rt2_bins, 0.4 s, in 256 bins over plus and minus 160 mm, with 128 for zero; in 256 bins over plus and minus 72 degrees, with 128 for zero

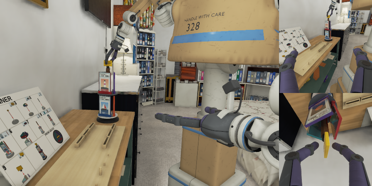R 106 -683 1183, 29 -33 -90, 84 53 8, 30, tips 0 -24 146, 0 23 147. L 381 135 1091, -26 -96 -7, -97 26 1, 126, tips 0 75 146, 0 -74 147. Base. Camera 769 410 1223, -64 -75 -18, -76 64 3

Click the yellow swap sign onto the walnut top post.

0 127 130 132 128 128 128 187 128 124 128 128 132 128 128 128 128 128 128 128 0 128 128 128 128 128 128 128 128 128
